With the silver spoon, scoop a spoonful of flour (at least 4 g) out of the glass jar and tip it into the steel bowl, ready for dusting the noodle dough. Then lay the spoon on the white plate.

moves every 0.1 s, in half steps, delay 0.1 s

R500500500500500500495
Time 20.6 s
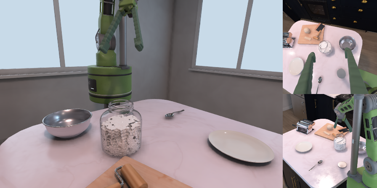C515 R477499405488587452408508538140e446382520

R504512505504502499500
R511532512510504497485
R523554521518508494500
R532572531527510493476
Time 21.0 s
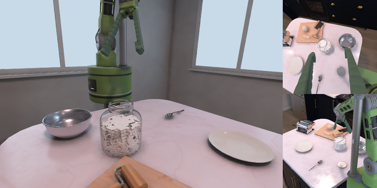C515 R480507408488592462410506543128e448384515

R540580538530510490500
R545580541532510489481
R549576546533510488500
R553574548532510486489
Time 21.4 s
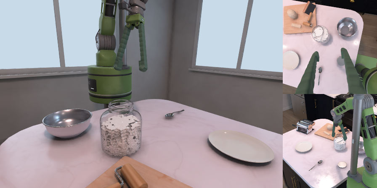C515 R489523417492598483413502550105e456391503

R558572549531508485500
R561566550531508482485
R565560549531508482500
R567556548531508482484
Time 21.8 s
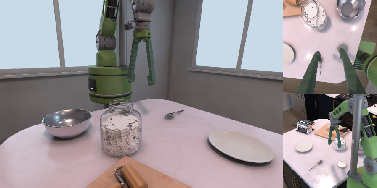C515 R502537427503600506417499555086e462399491

R571552547530508480500
R573546546529510479484
R575540545529510479500
R578538542528508477485
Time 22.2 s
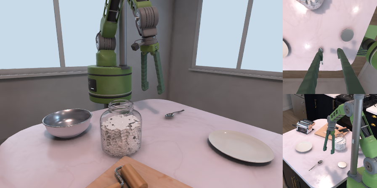C515 R518548437517595527420497561065e468409481

R579534537527508476500
R579530534526510474485
R578528529526510474500
R579528524526512474489
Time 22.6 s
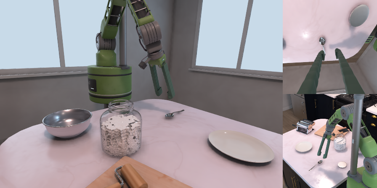C515 R535555445534584543424497565046e472422472

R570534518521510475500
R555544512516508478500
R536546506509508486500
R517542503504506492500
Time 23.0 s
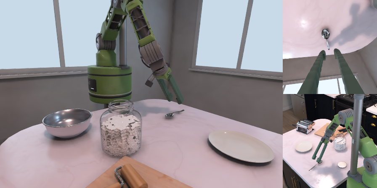C515 R548563448547572551427499569041e476435465

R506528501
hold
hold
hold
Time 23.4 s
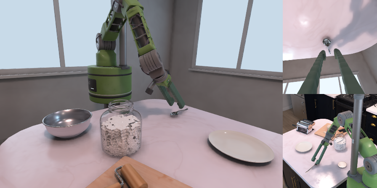C515 R549567448549571551428500570041e477438464

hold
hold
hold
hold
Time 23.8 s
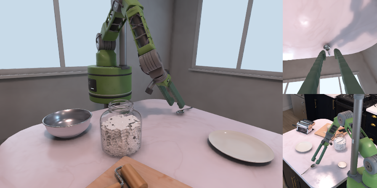C515 R549567448549571551428500570041e476438464

hold
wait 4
R513504511503500498500
R529508523505498494500
R543510535509498491500
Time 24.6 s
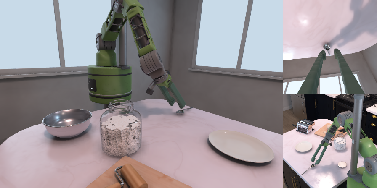C515 R553568451551568553428500569041e478439464

R549512541512498489500
R552512541512498489500
R550512538510498490500
R541508532509500491500
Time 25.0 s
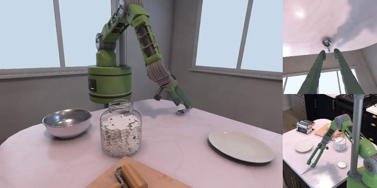C515 R563570459554561559426500568041e484447464

R527504520507500492500
R513502511
hold
hold
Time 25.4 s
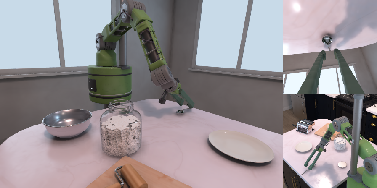C515 R567571462555557561426500568041e486450464

hold
hold
hold
hold
R500504500500500500489
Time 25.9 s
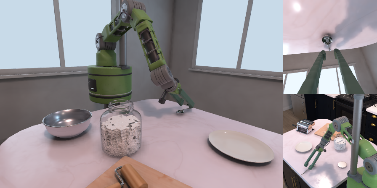C515 R566571462556557560426500568041e486450464

R500508500
R500510500
R500512500
R500512500
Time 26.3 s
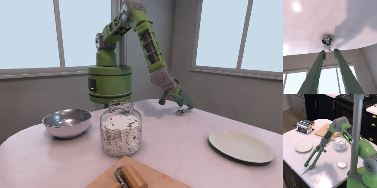C515 R566573462555557560426500568031e486452464

R500512500
R500510500
R500510500
R500508500
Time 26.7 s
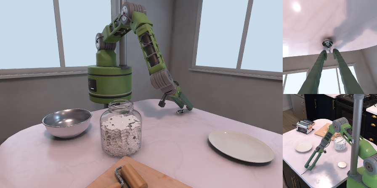C515 R566575462555557560426500568030e487454463

R500508500
R500508500
R500508500
R500508500
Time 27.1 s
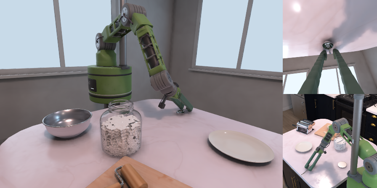C515 R566577462555557560426500568030e487455463

R500508500
R500508500
R500500500
hold
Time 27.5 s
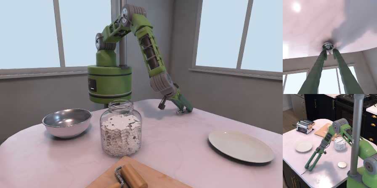C515 R566578462556557560426500568030e487456463

hold
hold
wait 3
R502500499500500500470
hold
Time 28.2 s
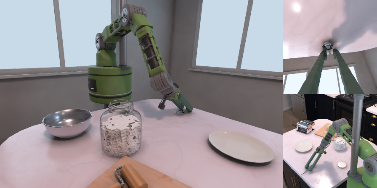C515 R566578462555557560426500568030e487455463

hold
hold
hold
hold
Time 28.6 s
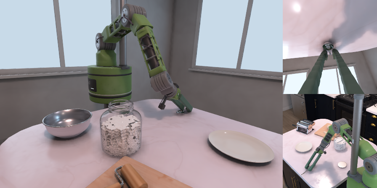C515 R567578462555557560426500568015e487456463

hold
hold
hold
hold
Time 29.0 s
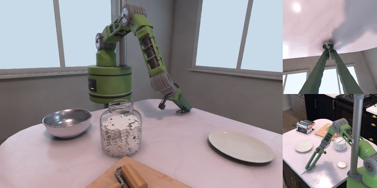C515 R567578462555557560426500568006e487456463

hold
hold
hold
hold
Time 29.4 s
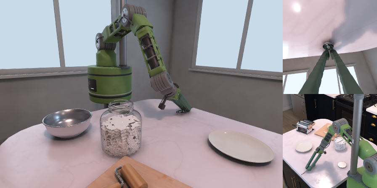C515 R567578462556557560426500568005e487456463

R500496500
R500476500
R500454500501502502500
R494442499504506509500
R489444498507508517500
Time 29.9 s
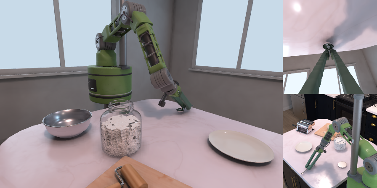C515 R566571462556558560428499569005e486448465

R483460497512512523500
R480478497516516528500
R479490495517518530500
R479492495514518529500
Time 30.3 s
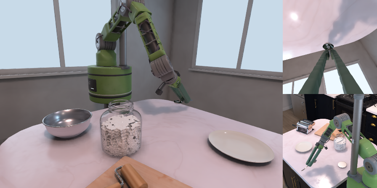C515 R563563461551562559438480575005e484441467

R479492495514520529500
R478492494512520531500
R478492494511520529500
R480490493511522529500
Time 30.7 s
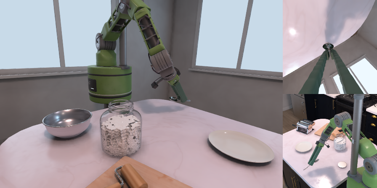C515 R557562459546567558459458581005e483437468

R478490494511522529500
R478492494510522527500
R479494491510522527500
R479494491508522529500
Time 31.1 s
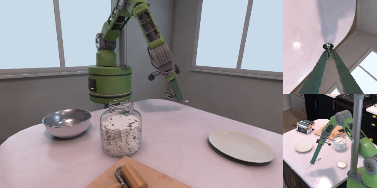C515 R553560458541572556484445582005e481433469

R479492491508524529500
R479492491508524529500
R477494489507524527500
R479496491507524527500
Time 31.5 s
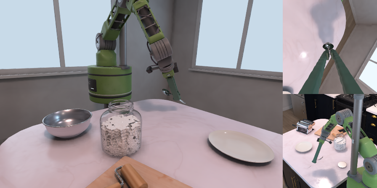C515 R548558456536576554508440579005e480430471

R477494492506526528500
R477494489504526526500
R477494489504526526500
R476496488504528526500
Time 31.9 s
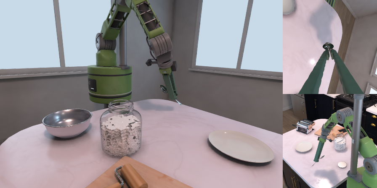C515 R543557454531580551535441572005e479426473

R478496487503528525500
R477496489503528525500
R477496489503528525500
R478496487503528525500
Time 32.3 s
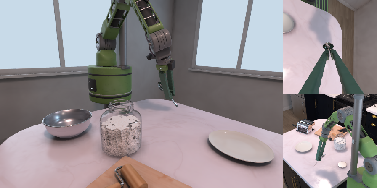C515 R538556451526584547560448560005e478423474

R478496487502528523500
R478498487501530522500
R478498487499530523500
R477496485499530523500
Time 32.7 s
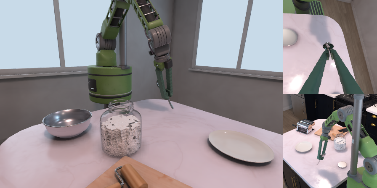C515 R533556448521588542582461541005e476421475

R478496484499530523500
R477498485499532523500
R478498487498532521500
R479498485499532518500
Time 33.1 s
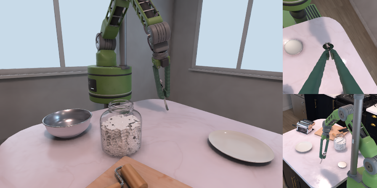C515 R529555445516591538594474523005e475418477

R478498484499532518500
R478498484497532520500
R478498484497532520500
R479498485497532520500
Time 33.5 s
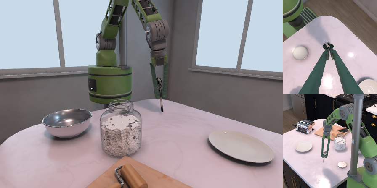C515 R524555442512594533599487499005e474416478

R480498483496532518500
R480498483495532516500
R480498483495534516500
R480498483495534516500
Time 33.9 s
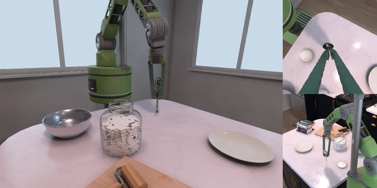C515 R519554438508596528597500474005e473415479

R480498483493534515500
R478498484493534515500
R480498483493534515500
R481498481492534513500
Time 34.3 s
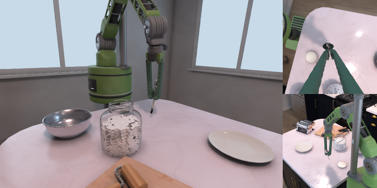C515 R514554434503598522584509447005e472413480

R481500481492534513500
R481498481491534511500
R483500480493534510500
R481500481493536510500
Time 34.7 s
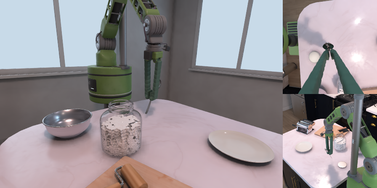C515 R511554430500599516569512429005e472412481

R481500481490536510500
R481498481490534510500
R483498480489534508500
R485498479490536507500
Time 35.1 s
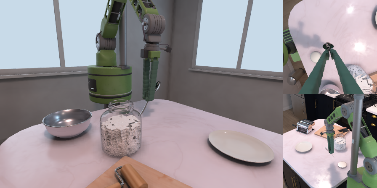C515 R507554426496599511547511412005e471411482

R483500480490536507500
R483500480490536507500
R485502479488536507500
R486504481488534504500
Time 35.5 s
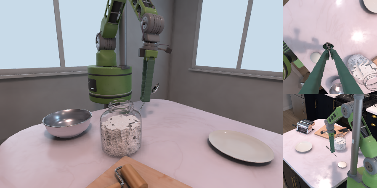C515 R503554422493600505520506402005e470410482

R489508485490528503500
R492510489492520503500
R495508494497510502500
hold
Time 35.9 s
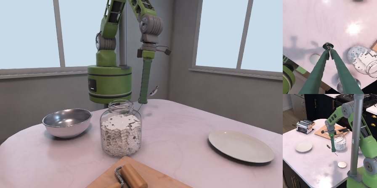C515 R501556419491600500501500400005e470411482

hold
hold
R501516502
R503532500
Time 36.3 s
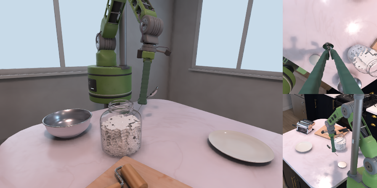C515 R501558419491600500501500400005e471411481

R509536499
R517534500
R521532502499500498500
R523532501
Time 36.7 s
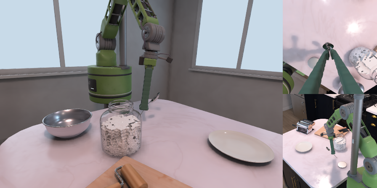C515 R504565419491600500501500400005e474416478

R520534500
R517536500
R514536499
R510538500
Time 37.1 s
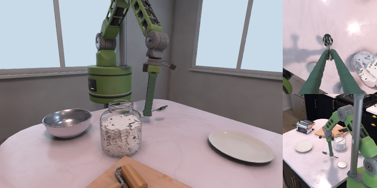C515 R508572419491600500501500400005e478422476

R507536500
R504532499
R503518500
hold
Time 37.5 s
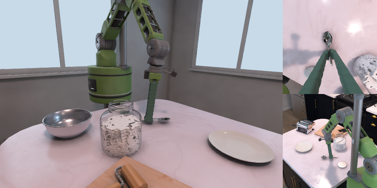C515 R509579419491600500501500400005e480426474

hold
R500500500
R500500500500500500524
hold
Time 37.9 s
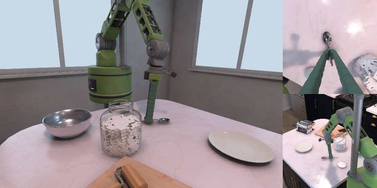C515 R509579419491600499501500400005e480426474

hold
hold
hold
hold
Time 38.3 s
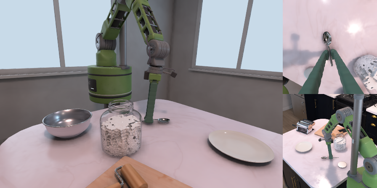C515 R509579419491600499501500400018e480426474

hold
hold
R500496500500500500509
R497480502503500500500
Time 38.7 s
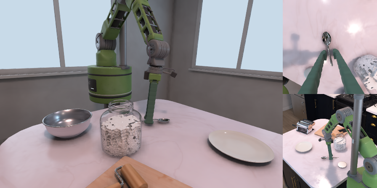C515 R509578419491600499501500400034e480425474

R493464510506500498506
R484472532515500494500
R474488556526500488500
R476500565531498485500
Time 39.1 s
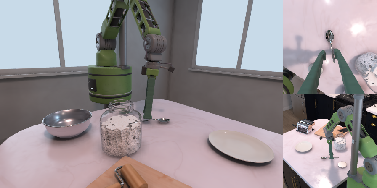C515 R505573425496599510501510401040e475421474

R483498562530498480500
R494494559530498476500
R501492552527498473500
R507492544523498471500
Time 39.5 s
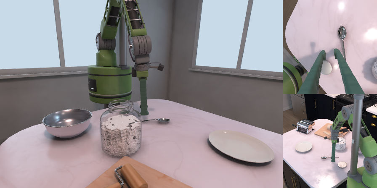C515 R504572439515594532508531405040e467421470

R514488537520500470500
R520486530516502468500
R521486522512502466500
R523486511510502466500
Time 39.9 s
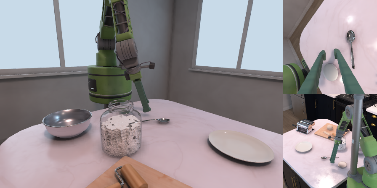C515 R508569445536584541516538409040e460422467

R525486504507504465500
R524488495503506463500
R522488486500508463500
R519490479497510465500
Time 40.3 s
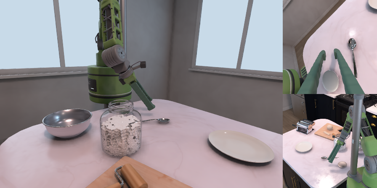C515 R513566444556573540521535409040e453426462

R517494473494512468500
R513496463489514468500
R508500457488516469500
R502506449484518472500
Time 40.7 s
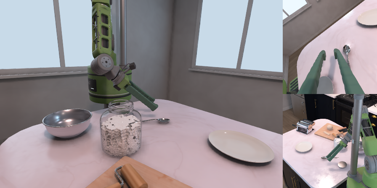C515 R516565436575560529519523405040e446431457

R497510445481518474500
R488512442479520478500
R482514441480522483500
R483512450482518486500
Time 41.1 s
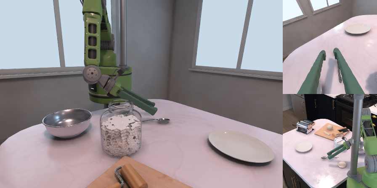C515 R514568424587549510507507400040e439438452

R486510463486514491500
R493506480492508496500
hold
R500500500
